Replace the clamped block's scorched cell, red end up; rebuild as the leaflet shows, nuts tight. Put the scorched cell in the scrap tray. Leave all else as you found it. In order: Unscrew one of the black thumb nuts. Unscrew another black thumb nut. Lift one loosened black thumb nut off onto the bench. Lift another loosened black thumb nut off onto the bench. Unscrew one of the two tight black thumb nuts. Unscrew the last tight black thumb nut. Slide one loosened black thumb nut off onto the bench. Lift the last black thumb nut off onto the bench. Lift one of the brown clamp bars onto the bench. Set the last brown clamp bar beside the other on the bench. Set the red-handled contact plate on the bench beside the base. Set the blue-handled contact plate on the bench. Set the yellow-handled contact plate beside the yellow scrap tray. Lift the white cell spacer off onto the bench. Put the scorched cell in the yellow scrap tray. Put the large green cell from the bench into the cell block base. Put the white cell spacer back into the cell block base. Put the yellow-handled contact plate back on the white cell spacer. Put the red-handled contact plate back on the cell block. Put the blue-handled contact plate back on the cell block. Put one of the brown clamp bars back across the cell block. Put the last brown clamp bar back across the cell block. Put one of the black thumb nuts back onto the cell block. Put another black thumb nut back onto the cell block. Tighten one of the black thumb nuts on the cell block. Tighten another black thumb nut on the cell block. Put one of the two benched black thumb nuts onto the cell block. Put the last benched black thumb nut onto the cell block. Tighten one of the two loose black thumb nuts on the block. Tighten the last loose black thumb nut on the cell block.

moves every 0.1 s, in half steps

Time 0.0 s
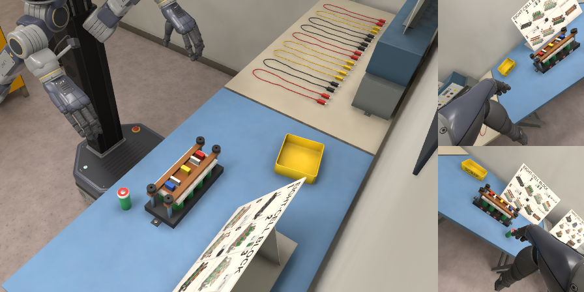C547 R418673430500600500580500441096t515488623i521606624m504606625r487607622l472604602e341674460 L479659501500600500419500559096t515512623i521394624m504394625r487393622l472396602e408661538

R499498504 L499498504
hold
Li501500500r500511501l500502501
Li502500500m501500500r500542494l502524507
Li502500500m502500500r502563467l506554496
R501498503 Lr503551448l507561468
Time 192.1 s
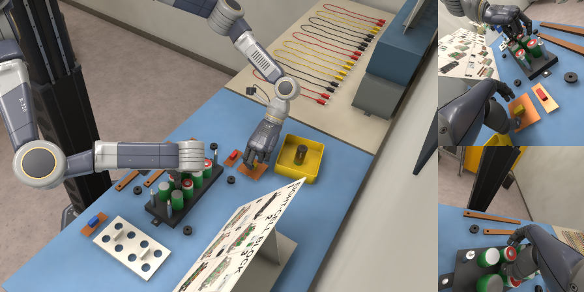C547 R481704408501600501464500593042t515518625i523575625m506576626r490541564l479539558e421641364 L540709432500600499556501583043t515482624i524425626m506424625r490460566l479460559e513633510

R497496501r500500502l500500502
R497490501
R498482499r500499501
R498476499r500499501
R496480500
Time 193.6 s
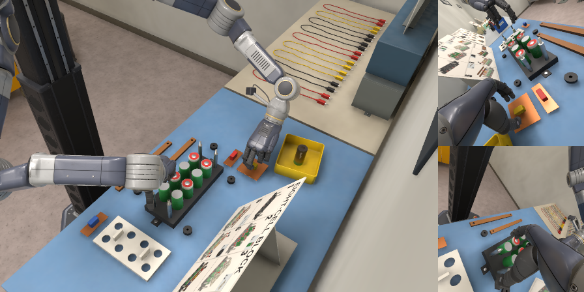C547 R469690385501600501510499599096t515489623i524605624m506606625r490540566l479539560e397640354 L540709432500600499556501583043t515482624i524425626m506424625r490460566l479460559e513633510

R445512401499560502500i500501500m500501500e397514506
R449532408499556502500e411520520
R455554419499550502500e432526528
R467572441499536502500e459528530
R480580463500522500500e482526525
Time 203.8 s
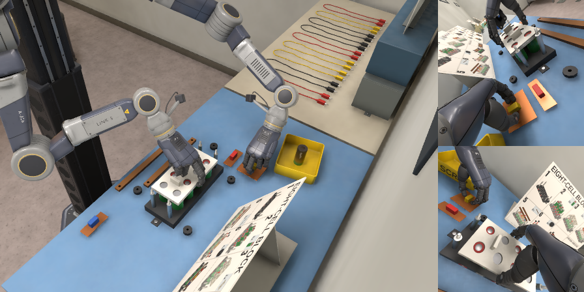C547 R489700410499600497582500443089t515496624i524599625m506600625r490542556l478542551e398670393 L540716432500600500556500583026t515472624i523433625m506431625r490460565l479461559e512635505

L497500501t499504501i501497500m500500501r500500501l500500501
L497500501i500497500
hold
hold
Rt501518502i499490502m500492501 Lt500496500i500503500m500504500
Rt500506501i500497501m500497500 Lt501495500i500504500m500505500
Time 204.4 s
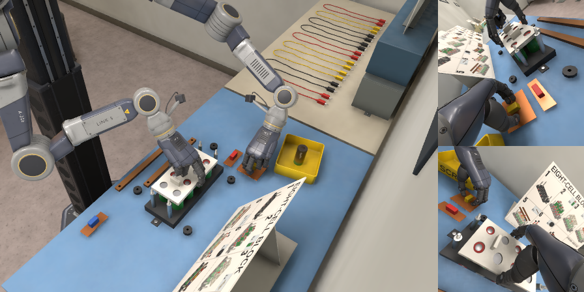C547 R489700410499600497582500443089t515496624i524599625m506600625r490542556l478542551e398670393 L540716432500600500556500583030t514475624i523431625m506431625r490460566l479461560e512636505

Rt500499500i500501500m500501500 Lt500495500i500504500m500505500
Rt500498500i500502500m500502500 Lt500496500i500504500m500505500
Rt500497500i500503500m500503500 Lt500496500i500504500m500505500
Rt500497500i500504500m500504500 Lt500496500i500504500m500505500
Rt500495499i500504499m500504500r500500503l500498504 Lt500496500i500504500m500505500
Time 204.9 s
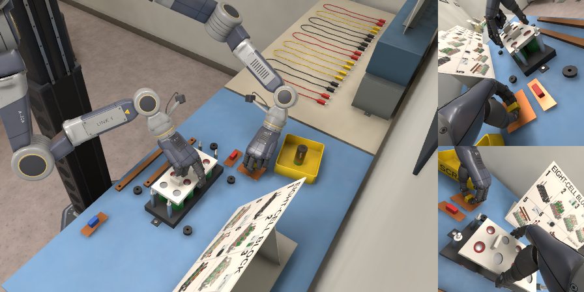C547 R489701410499600497582500443096t515491624i524604625m506604625r490542556l478542551e398670393 L540716432500600500556500583014t515468624i524438625m506440626r490460566l479461560e512636505

Rr500499504l500499503 Lt500498500i500504500m500503500
Ri500501500r500498507l501498506 Lt500501500i500505500m500500499
Rl500500503 Li500503500m500500499
Rr500499505l500500503 Lt501490497i499502499m500505498r500500499l500500499
Rr500500502l500500502 Lt502481494i499505497m500509497r500500497l500500497
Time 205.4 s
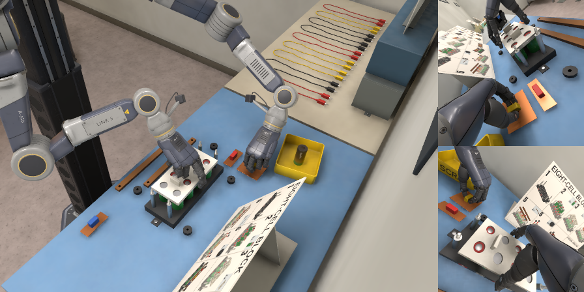C547 R489701410499600497582500443096t515488623i524606624m506606625r490540564l478540557e398670393 L540716432500600500556500583012t515468625i524442626m506441625r490460566l479461560e512636505

Rr500500502 Lt502476491i498509496m499511495l501500497
Lt502478492m499511495r500500497
R496500499l501500501 Lr500500497l501499498
Ll500500498
R497498501l500499501 Lr500500497l500500498
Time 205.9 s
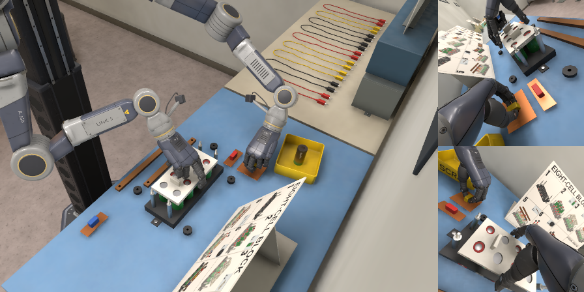C547 R489701409499600497582500443096t515487623i524606624m506606625r490540566l479540559e398670393 L540716432500600500556500583009t515466624i523442625m506442625r490460561l479460555e512636505

R497488501l500499501 Lr500500497l500500498
R497478501
R498482499 Lr500499497l500499498
hold
hold
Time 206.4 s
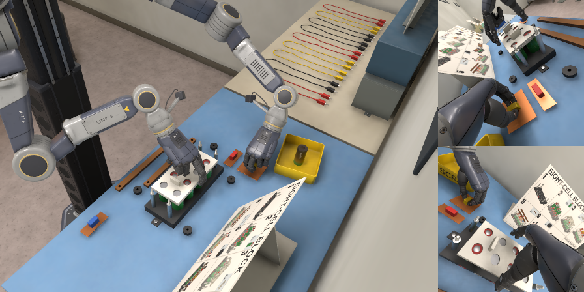C547 R489698410499600497582500443096t515487623i524606624m506606625r490540566l479539560e399669392 L540716432500600500556500583009t515466624i523442625m506442625r490459557l478459552e512636505

R496500500 Lm499511495r499499499l500499499
R496498500t501504501i500493501m500496500
R493486497500496500500t500512502i500485501m500488500e504496489
R486472493500490500500t500511501i500486501 Lr500498499
R470468484500480500500t500513500i500489500m500488500
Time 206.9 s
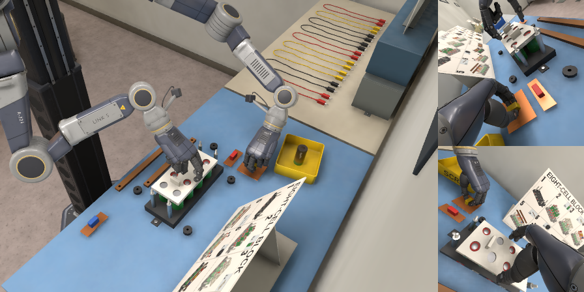C547 R487694408499600497585500448079t515499625i524591626m506595625r490540566l479539560e399669391 L540716432500600500557500582009t515466624i523442625m506442625r490457556l478458551e512636505

R455470479501468503500t500510500i500489500m500488500
R449476477501466503500t500512500i500489500m500488500e430514538 L497496501
R455484477502468501500t500513500i500489500m500488500e435512542 L497494501
R459486478501468498500t500511500i500495500m500489500e447498499 L498492499
R452488474500464500500t500503500i500495500m500495500e444476438 L498486499
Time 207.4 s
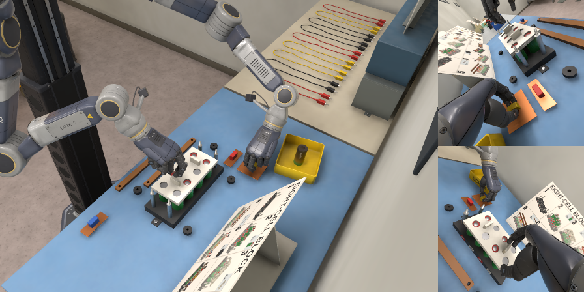C547 R475688403499600498597500477045t515516625i524577626m506577626r490540566l479539560e382671397 L540715432500600500556500583009t515466624i523441625m506442625r490457556l478458551e512636506

R435494463501454503500t500502500m500496500e421452402 L496470499
R418498457502444501500t500499500i500499500m500499500 L493446497e513472522
R410498456502440501500t500507499i500496499m500495499r500500499l500500499 L481420493t501479493e517462530
R412498456504438501500t500501500i500499500m500499500r500500501l501500500e406408433 L466404487e515458533
R415502458504438501500t500502500i500501500r500500501e421398438 L444406479e512460530
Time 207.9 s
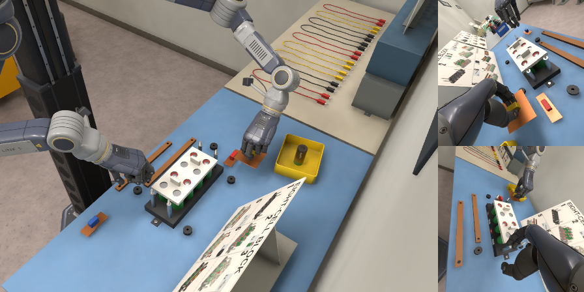C547 R453688392499600499595501531039t515519624i524573625m506573625r490540566l479539559e356652374 L535697430501600500556500583009t515465624i523441625m506442625r490457556l478458551e515628513

R419510455502440501500i500502500 L422420469e512464519
R419518453502442501500m500501500 L404446460
R423528454502444501500r500500499 L393468454
R432540460501448498500 L389484450500498500500e506492479
R444552468501456498500 L388496452e506492466
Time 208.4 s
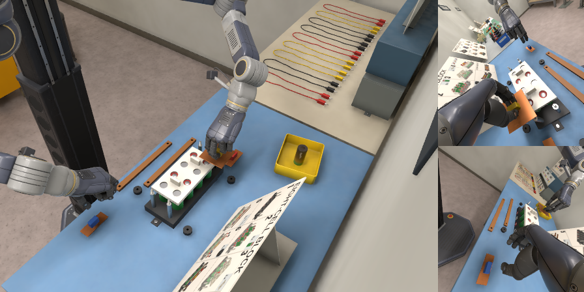C547 R433696381500600500567500574040t515519624i524574625m506574625r490540566l479539560e343635369 L507686418501600501556499583009t515465625i523441625m506442625r490457556l478458551e517622514

R459556478500468500500 L395502456e505496459
R474554488499480502500 L408508461e503500458
R487544495499490502500 L433514473e500506466
R496532500 L458516486e498508476
R499516502 L481512495
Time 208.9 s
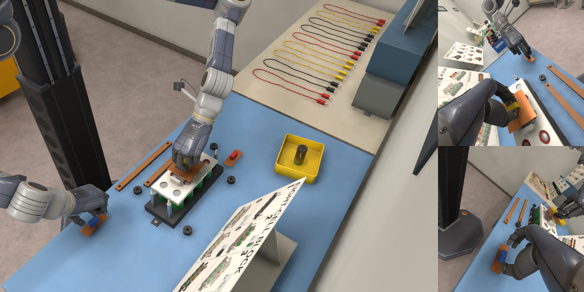C547 R428708378500600500556500583040t515519624i524574625m506574625r490540566l479539560e344637369 L489690409501600501556499583009t515465625i523441625m506442625r490457556l478458551e518622504

R499506504 L494504500t500480492m500512494
hold
hold
hold
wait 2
R501498503 L500498504
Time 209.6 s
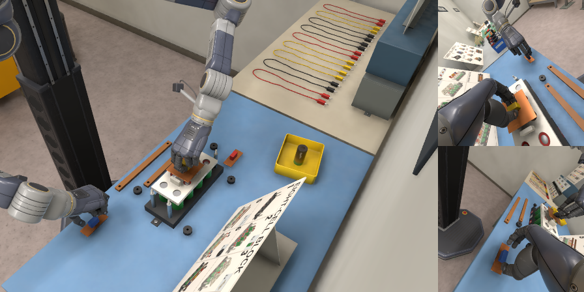C547 R428709378500600500557500582040t515519624i524574625m506574625r490540566l479539560e344637369 L488690409500600500556499583009t515465624i523442625m507442625r490457556l478458551e517622504

hold
hold
hold
L499504504
L499512504498502499500
L499516504
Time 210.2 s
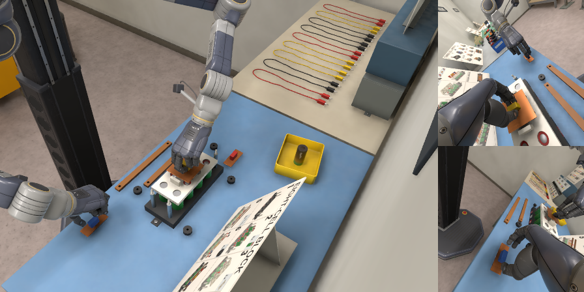C547 R428709378500600500557500582040t515519624i524574625m506574625r490540566l479539560e344637369 L489692410501600500556500583009t515465624i523442625m507442625r490457556l478458551e517623504

L499516504
L499516502
L499514502
L499508502
L499502502
